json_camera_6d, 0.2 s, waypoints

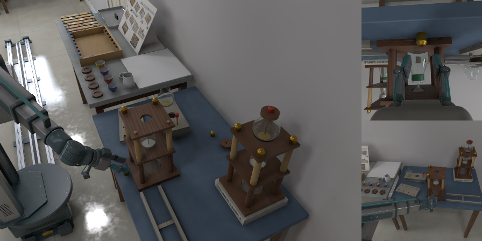R -231 181 1226, 68 29 68, -42 -60 68, 44. Camera 1011, -1 -75 -67
{"arm": {"position": [-0.231, 0.181, 1.226], "rotation": [-0.601, 0.747, 0.285, -0.424, -0.600, 0.678], "gripper": 0.044}}

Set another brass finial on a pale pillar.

{"arm": {"position": [-0.231, 0.206, 1.250], "rotation": [-0.607, 0.745, 0.276, -0.427, -0.599, 0.678], "gripper": 0.044}}
